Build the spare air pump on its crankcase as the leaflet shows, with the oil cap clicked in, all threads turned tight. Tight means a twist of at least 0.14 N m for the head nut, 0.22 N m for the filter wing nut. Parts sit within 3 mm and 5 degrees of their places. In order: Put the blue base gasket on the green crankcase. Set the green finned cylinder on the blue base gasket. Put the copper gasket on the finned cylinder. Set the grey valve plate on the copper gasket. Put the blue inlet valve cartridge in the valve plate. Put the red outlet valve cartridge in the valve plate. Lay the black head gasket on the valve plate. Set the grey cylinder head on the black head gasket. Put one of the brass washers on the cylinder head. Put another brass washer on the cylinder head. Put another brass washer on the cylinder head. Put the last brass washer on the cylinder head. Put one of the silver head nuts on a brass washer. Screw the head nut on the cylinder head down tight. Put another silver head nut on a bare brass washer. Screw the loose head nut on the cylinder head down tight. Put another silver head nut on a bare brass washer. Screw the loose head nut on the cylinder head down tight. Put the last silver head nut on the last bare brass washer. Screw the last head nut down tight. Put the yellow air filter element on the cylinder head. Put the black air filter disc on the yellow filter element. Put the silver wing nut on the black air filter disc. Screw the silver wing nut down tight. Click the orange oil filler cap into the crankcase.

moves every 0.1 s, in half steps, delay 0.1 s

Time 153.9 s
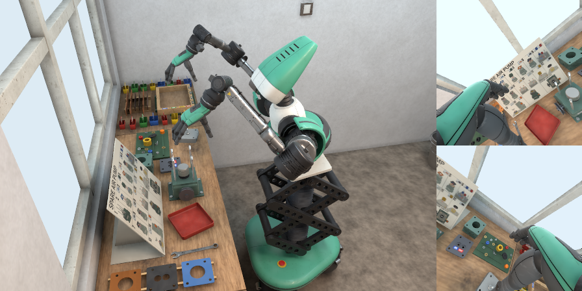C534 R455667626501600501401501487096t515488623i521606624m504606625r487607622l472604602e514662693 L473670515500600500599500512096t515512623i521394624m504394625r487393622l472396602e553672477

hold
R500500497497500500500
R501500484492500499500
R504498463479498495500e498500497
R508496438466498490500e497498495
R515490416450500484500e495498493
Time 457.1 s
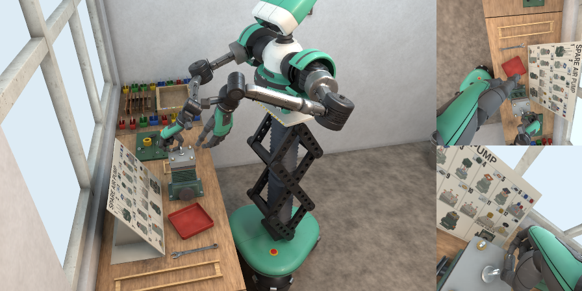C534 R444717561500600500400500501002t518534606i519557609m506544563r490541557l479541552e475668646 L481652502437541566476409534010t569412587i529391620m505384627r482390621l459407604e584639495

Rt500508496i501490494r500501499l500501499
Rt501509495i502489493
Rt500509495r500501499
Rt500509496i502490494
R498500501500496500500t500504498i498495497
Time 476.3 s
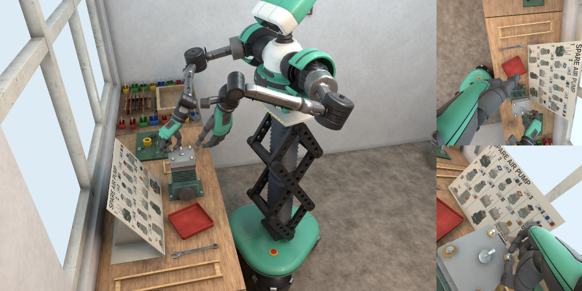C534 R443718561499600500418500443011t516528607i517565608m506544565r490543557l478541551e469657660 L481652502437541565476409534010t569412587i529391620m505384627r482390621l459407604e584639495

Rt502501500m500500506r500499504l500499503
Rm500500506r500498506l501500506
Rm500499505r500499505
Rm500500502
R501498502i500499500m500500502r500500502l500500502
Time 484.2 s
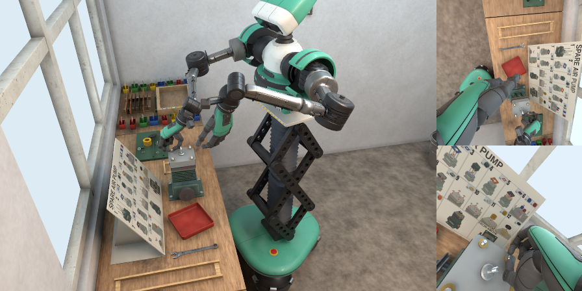C534 R444717561499600500400499495002t514534607i519558609m507545562r490542556l478542551e472658646 L481652502437541566476409534010t569412587i529391620m505384627r482390621l459407604e584639495

hold
Rt508521486r500501500
hold
Rt506517490i503483488
R502504506500498500500t502506497i501493497
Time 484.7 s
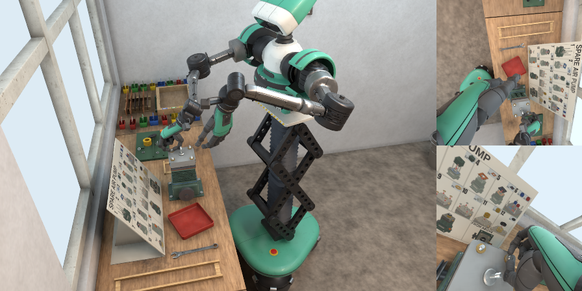C534 R444717561500600501400500503002t513534607i519558609m507545562r490543556l478542550e473659645 L481652502437541566476409534010t569412587i529391620m505384627r482390621l459407604e584639495

R502504506500488500500t500499500i500501500r500499500e494492512
R501504504500454500500t500498500
R500502503502420499500t499497500i499502500
R498498501499402498500t500497500i500503500
R500498500499398498500t500495500i499506500m500499502r500500501l500499501e485486569
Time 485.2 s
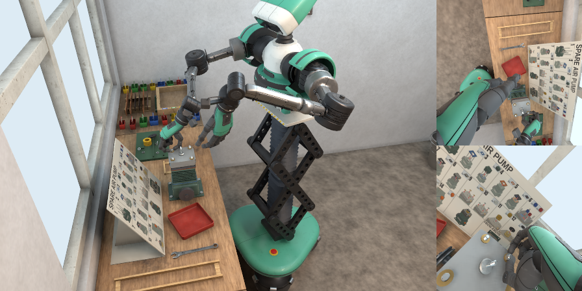C534 R444718561500600501411501455006t513532606i519561609m507545562r490542556l478542550e470657657 L481652502437541566476409534010t569412587i529391620m505384627r482390621l459407604e584639495

R499498498498400501500t502497500m500499506r500499502l500499503
R499498496498402501500t503499500i499503499r500499506l501497504e495486538
R500498497497408500500m500500506r500499505l501498505
R499496498497416500500t502500500m500500506
R499496498497432500500i500499500r500500502
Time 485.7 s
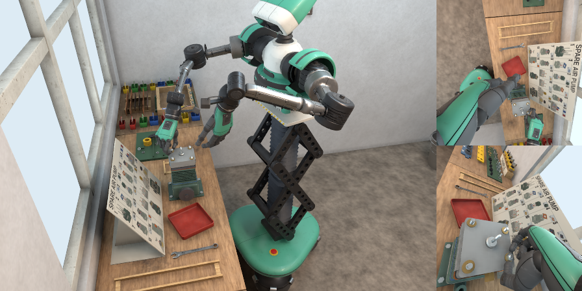C534 R444718561499600501468501405010t516529606i518565608m507544570r490541562l479539555e468654665 L481652502437541566476409534010t569412587i529391620m505384627r482390621l459407604e584639495

R499496496497462500500t501500500m500500503r500500502l500500502
hold
R500498500r500500502l500500502
Rr500500502
Rt500504500i500495500m500500501r500500502l500500502
Rt500505500
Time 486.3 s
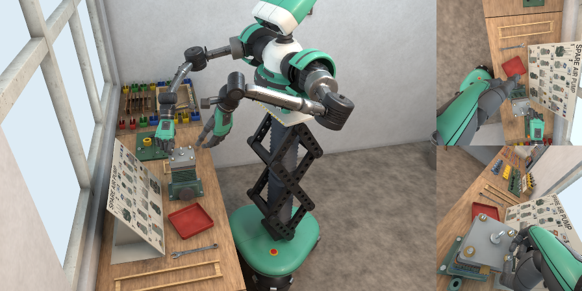C534 R444717560499600500491500400010t517529606i518564608m507544574r490540565l478539559e469657664 L481652502437541566476409534010t569412587i529391620m505384627r482390621l459407604e584639495

Ri500495500
Ri500495500
Rt500497500i500495500
Rt500499499i500498499
Rt501509495i502491494m500500498r500500498l501501498
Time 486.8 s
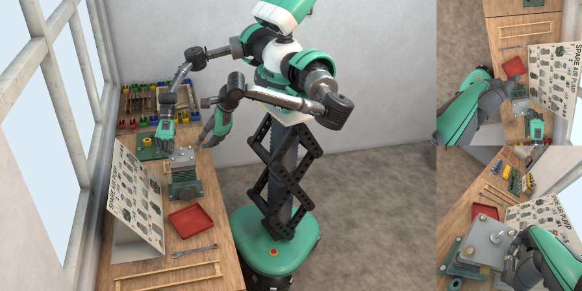C534 R444717560499600500491500400004t517532607i518558609m507544574r490541566l478539560e469657664 L481652502437541566476409534010t569412587i529391620m505384627r482390621l459407604e584639495

Rt503518490i504484488m500500497r500500497
Rt503521488i504481486m500500497l501501497
Rm500500497r500500497
R500500500500506500500t503522487i505479485m500500497r500500497l500500498
R501500502500522500500m500500497l500500498e496486505
